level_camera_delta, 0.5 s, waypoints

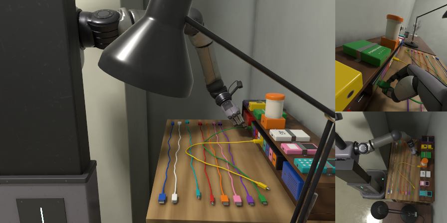R 289 345 994, 58 82 -5, -11 1 -99, 3, tips 12 29 103, 13 51 105, 6 38 53, -8 36 47. Base. Camera 392, 0 28 96, 100 1 0

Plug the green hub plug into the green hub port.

R510501502493500500497t505532482i508465479m500500499r500501500 B500500500
